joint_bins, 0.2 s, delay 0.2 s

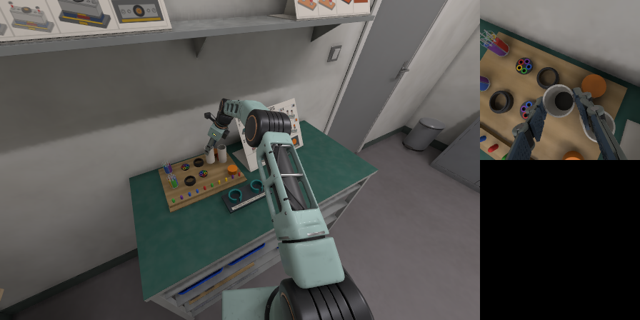R joints -4 67 16 48 8 52 -60, 744 236 124, 18 39 -90, 91 -42 0, 46. Torso joints 395. Base. Camera 2 129 736, 72 -5 -69, -7 -100 0

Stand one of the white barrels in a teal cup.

113 98 110 179 135 94 173 75 128 128 128 128
